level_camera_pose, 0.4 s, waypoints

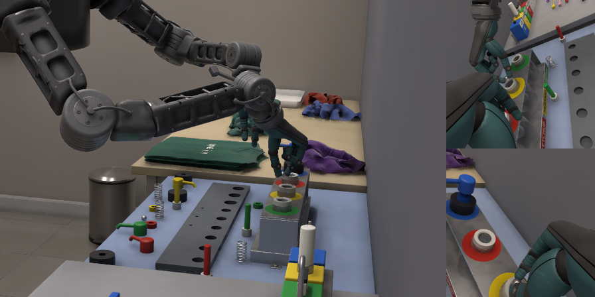R 151 399 1481, -5 99 11, 91 0 40, 0, tips 15 37 124, 16 60 125, 7 44 64, -10 42 56. L 80 365 1652, 1 100 0, -33 1 94, 32, tips 15 -14 125, 15 -79 125, 7 -44 74, -10 -40 66. Base. Camera 559, 1 23 97, 100 -4 0
R538600620495599511591500540000t500500500i500500500m500500500r500500500 L520591663501600500467501594032t500500500i500500500m500500500r500500500 B500500500

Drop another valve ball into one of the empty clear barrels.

R541600619496599512594500533000t501511496i502489496r500499501 Li500499500
